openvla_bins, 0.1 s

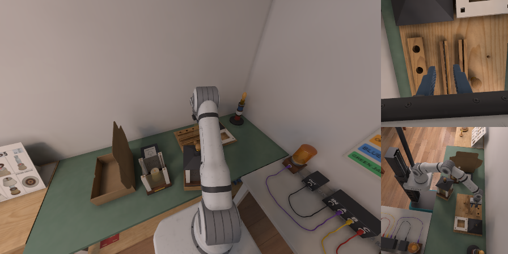R 74 -20 1019, 17 68 71, 39 62 -69, 30. Base. Camera 799, 0 -74 -67

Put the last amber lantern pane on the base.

128 128 128 128 128 128 70 128 128 128
